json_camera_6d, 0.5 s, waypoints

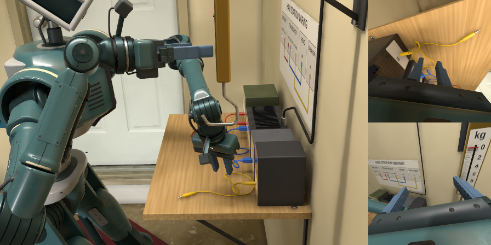R 21 -137 773, 96 -11 27, 29 21 -93, 110. L 104 123 1107, 25 72 65, -85 -16 50, 30. Base. Camera 655, -6 -91 -40
{"right": {"position": [0.021, -0.137, 0.773], "rotation": [-0.046, -0.971, -0.235, 0.291, 0.212, -0.933], "gripper": 0.110}, "left": {"position": [0.104, 0.123, 1.107], "rotation": [-0.462, 0.680, -0.569, -0.851, -0.160, 0.500], "gripper": 0.030}, "base": [0.000, 0.000, 0.000]}

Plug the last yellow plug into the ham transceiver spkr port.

{"right": {"position": [0.021, -0.137, 0.773], "rotation": [-0.046, -0.971, -0.235, 0.291, 0.212, -0.933], "gripper": 0.110}, "left": {"position": [0.058, 0.125, 1.116], "rotation": [0.404, 0.659, -0.634, -0.910, 0.221, -0.350], "gripper": 0.030}, "base": [0.000, 0.000, 0.000]}
